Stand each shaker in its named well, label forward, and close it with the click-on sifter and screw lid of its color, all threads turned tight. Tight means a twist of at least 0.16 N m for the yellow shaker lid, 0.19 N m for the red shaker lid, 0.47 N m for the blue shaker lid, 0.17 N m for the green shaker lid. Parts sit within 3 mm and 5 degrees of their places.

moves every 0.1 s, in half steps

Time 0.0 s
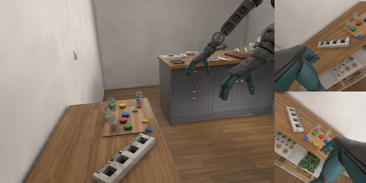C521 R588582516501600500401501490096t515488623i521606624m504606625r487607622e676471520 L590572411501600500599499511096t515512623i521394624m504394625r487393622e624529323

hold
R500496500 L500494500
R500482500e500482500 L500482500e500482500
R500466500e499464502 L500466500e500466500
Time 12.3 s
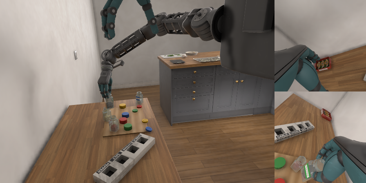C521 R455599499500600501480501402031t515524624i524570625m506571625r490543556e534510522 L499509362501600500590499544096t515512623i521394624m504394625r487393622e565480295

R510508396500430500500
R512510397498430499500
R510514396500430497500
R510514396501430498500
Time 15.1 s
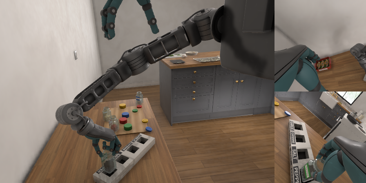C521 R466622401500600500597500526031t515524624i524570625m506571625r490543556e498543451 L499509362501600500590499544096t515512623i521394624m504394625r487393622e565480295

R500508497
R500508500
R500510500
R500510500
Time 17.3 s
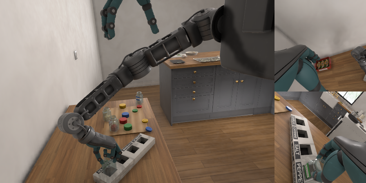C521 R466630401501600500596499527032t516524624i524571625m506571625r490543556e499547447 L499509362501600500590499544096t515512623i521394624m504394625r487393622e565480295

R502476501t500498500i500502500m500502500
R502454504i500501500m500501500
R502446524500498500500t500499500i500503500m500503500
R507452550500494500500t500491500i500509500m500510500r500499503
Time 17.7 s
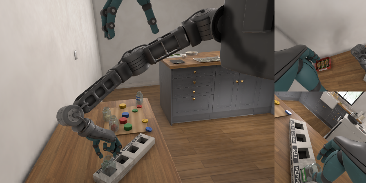C521 R466622403501600500596500527036t516522624i524573626m506572625r490543556e498544453 L499509362501600500590499544096t515512623i521394624m504394625r487393622e565480295

R515462581500492500500m500509500r500498506
R519470602500490500500t499492500r500497507
R521478613500490500500r500499506
R521484616501488498500r500500504
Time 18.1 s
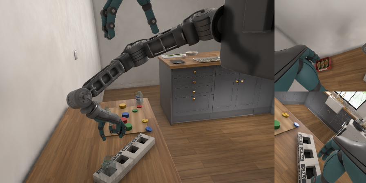C521 R470615423500600499594500534053t515513624i524581626m506581625r490540563e500538475 L499509362501600500590499544096t515512623i521394624m504394625r487393622e565480295

R520488617501486498500
R520492617501486498500
R522494618500486500500r500500501
R521494616500486500500
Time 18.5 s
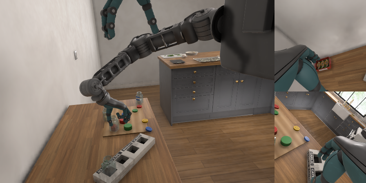C521 R474612449500600499590500544054t515512624i524581626m506581625r490540565e508532495 L499509362501600500590499544096t515512623i521394624m504394625r487393622e565480295

R521496616501486498500
R521498616501484498500
R520498617500484500500
R522498618500484500500
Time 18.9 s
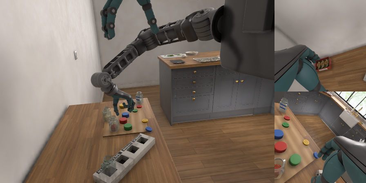C521 R479611474500600499584500554054t515512624i524581626m506581625r490540566e518525509 L499509362501600500590499544096t515512623i521394624m504394625r487393622e565480295

R521500616500484500500
R521502616503484500500
R520502617502484501500
R520502617500484500500
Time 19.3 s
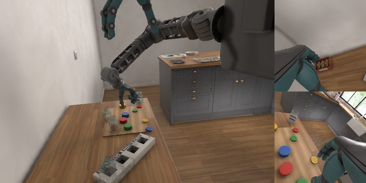C521 R484612500500600500577500564054t515512624i524581626m506581625r490540566e529516519 L499509362501600500590499544096t515512623i521394624m504394625r487393622e565480295

R523504617500484500500
R521506616500484500500
R521506616502484501500
R520506617502484501500
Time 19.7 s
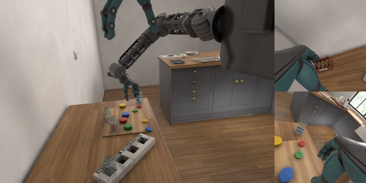C521 R488613525500600500569500572054t515512624i524581626m506581625r490540566e538509524 L499509362501600500590499544096t515512623i521394624m504394625r487393622e565480295

R523508617500484500500
R521508616500486500500e527484510
R521510616502486501500e521492508
R520512614502486501500
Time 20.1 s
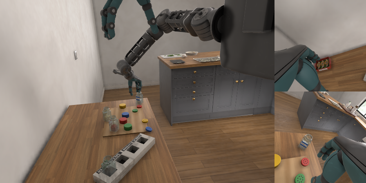C521 R493614550500600499560500580054t515512624i524581626m506581625r490540566e543505526 L499509362501600500590499544096t515512623i521394624m504394625r487393622e565480295

R521514616502488501500
R520516614500490500500
R520520604500490500500
R516522589502492501500
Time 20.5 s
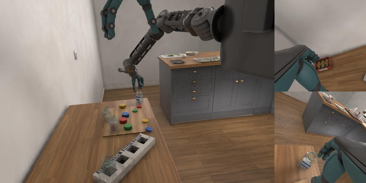C521 R497618575500600499553500585054t515512624i524581626m506581625r490540566e542506526 L499509362501600500590499544096t515512623i521394624m504394625r487393622e565480295

R511524563502494501500
R507524538
R502516517503498500500
hold
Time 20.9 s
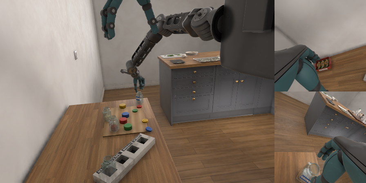C521 R499622584500600500551500586054t515512624i524581626m506581625r490540566e539511525 L499509362501600500590499544096t515512623i521394624m504394625r487393622e565480295

R500500500500500500500
hold
hold
R500520500t500504500i500496500m500496500
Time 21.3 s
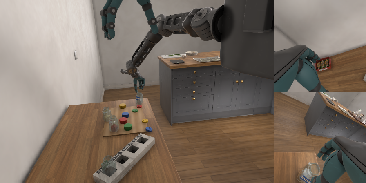C521 R499622585500600500550500586054t515512624i524581626m506581625r490540566e539511525 L499509362501600500590499544096t515512623i521394624m504394625r487393622e565480295

R498538499t500505500i500498500m500498500
R500540497t500504500i500497500m500497500
R500528500t500506500i500497500m500498500r500500499
R500514503t500499500i500499500m500500501r500499500
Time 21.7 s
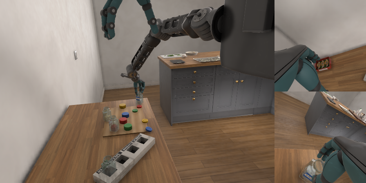C521 R499630585500600500551500586046t515517624i524578626m506578625r490540566e535517522 L499509362501600500590499544096t515512623i521394624m504394625r487393622e565480295

Rt500499500m500499500r500499500
Rt500498500r500500501
Rt500506500i500493500m500494500
Rt500512500i500488500m500488500
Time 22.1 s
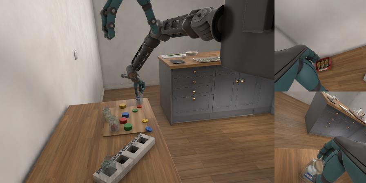C521 R499630585500600500551500586041t515519624i524574626m506575625r490540566e535517522 L499509362501600500590499544096t515512623i521394624m504394625r487393622e565480295

Rt500512500i500488500m500488500
Rt500503499i500499499m500499499r500500499
Rt501509497i499498498m500499498r500500497
Rt502516496i499496498m500496497
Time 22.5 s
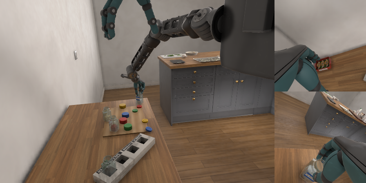C521 R499630585500600500550500586033t515523624i524571625m506572625r490540565e535517522 L499509362501600500590499544096t515512623i521394624m504394625r487393622e565480295

R500500500t502516496i499493498m500493497r500500497
Rt501515497i499491499m500492498r500500497
Rm500491498
Ri499491498r500500497
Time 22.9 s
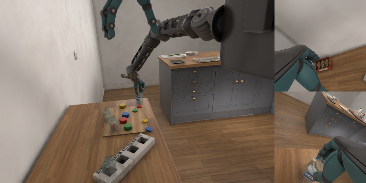C521 R499630585500600500550500586032t515523624i524570626m506571625r490540561e535517522 L499509362501600500590499544096t515512623i521394624m504394625r487393622e565480295

Rt501516496m500492498r500500497
R498496499
R499478494500502500500r500501497
R499460484500506500500
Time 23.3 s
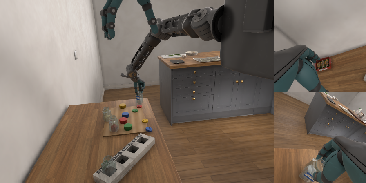C521 R499627583500600500552500586032t515523624i524569625m506570625r490541558e535516523 L499509362501600500590499544096t515512623i521394624m504394625r487393622e565480295

R496452455500512500500
R490454420500518500500r500501499
R485462396500522500500
R484470388500526500500e515488506
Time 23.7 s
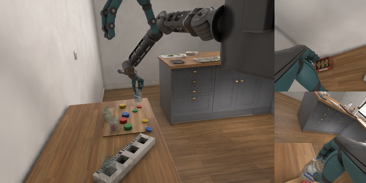C521 R496618566500600501563499578032t515523624i524569625m506570625r490542557e541507525 L499509362501600500590499544096t515512623i521394624m504394625r487393622e565480295

R484478384498528499500r500501499
R484482381498530499500
R484486381498534499500
R485488379498534499500
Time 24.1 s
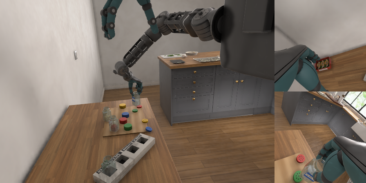C521 R493615540500600501579500561032t515523624i524569625m506570625r490543556e541508525 L499509362501600500590499544096t515512623i521394624m504394625r487393622e565480295

R485490379498536499500
R484492381498536499500
R484492381500536500500
R485494379500538500500
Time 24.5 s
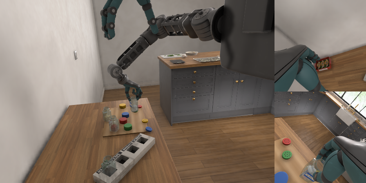C521 R490613514500600501593500538032t515523624i524569625m506570625r490543556e535512523 L499509362501600500590499544096t515512623i521394624m504394625r487393622e565480295

R484496381498538499500
R484496381498538499500
R484496381498538499500
R484498381500538500500
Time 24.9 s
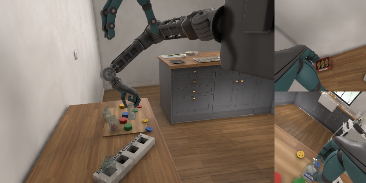C521 R487613488501600501599499510032t515523624i524569625m506570625r490543556e527518518 L499509362501600500590499544096t515512623i521394624m504394625r487393622e565480295

R484500384500536500500e464522471
R486500382499536502500e461518469
R484502381499536502500
R484502381498534499500
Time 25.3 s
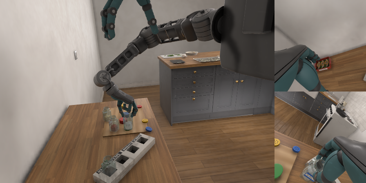C521 R483613462500600501599500483032t515523624i524569625m506570625r490543556e519523511 L499509362501600500590499544096t515512623i521394624m504394625r487393622e565480295

R484504381498534499500
R484506381500532500500t503516496
R486508382499530502500
R486512385499526502500
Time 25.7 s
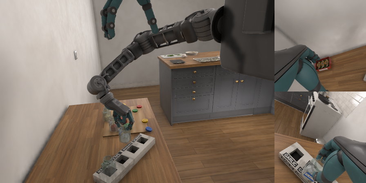C521 R480615436501600501592500461032t516523624i524570625m506570625r490543556e511529501 L499509362501600500590499544096t515512623i521394624m504394625r487393622e565480295

R486516395500522500500
R487520408498520499500
R490522433497514500500
R495522459499508502500
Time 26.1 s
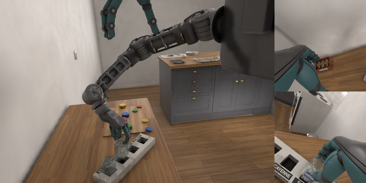C521 R477620419501600500586499450032t516523624i524570625m506570625r490543556e505535490 L499509362501600500590499544096t515512623i521394624m504394625r487393622e565480295

R498514483
hold
Rt500516496
hold
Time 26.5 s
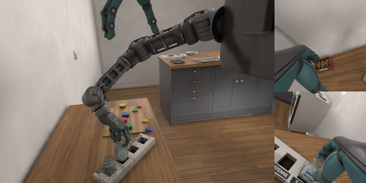C521 R477621418501600500586499449032t516523624i524570625m506570625r490543556e505536488 L499509362501600500590499544096t515512623i521394624m504394625r487393622e565480295

hold
R500500500
hold
R500500500500502500500
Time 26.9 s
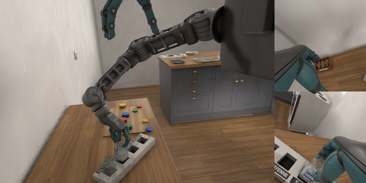C521 R477621417501600500586499449032t515523624i524570625m506570625r490543556e505537488 L499509362501600500590499544096t515512623i521394624m504394625r487393622e565480295

R500500500
R502504501498502503500
R500510500
R499512502
